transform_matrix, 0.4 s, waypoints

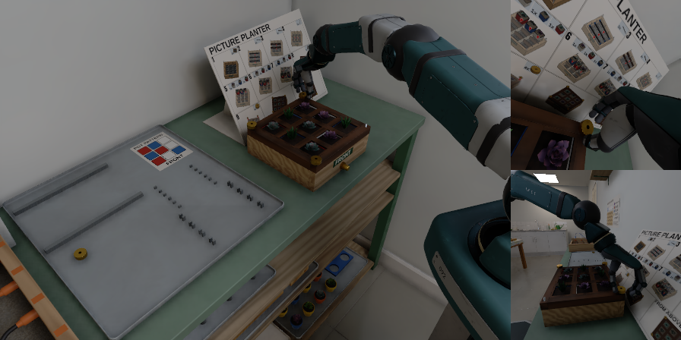R 62 -791 105, -9 -1 -100, 11 -99 0, 31, tips 11 22 124, 23 68 125, 6 69 125. Base. Camera 502 236 730, -20 -74 -65, -96 27 -1
matrix: 0.990 0.108 -0.087 0.062 0.108 -0.994 -0.005 -0.791 -0.087 -0.004 -0.996 0.105; gripper: 0.031; thumb: 0.011 0.022 0.124; index: 0.023 0.068 0.125; middle: 0.006 0.069 0.125
base: 0.000 0.000 0.000

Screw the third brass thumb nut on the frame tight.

matrix: 0.990 0.112 -0.091 0.067 0.111 -0.994 -0.009 -0.790 -0.092 -0.002 -0.996 0.105; gripper: 0.018; thumb: 0.017 0.025 0.124; index: 0.024 0.069 0.125; middle: 0.006 0.070 0.125
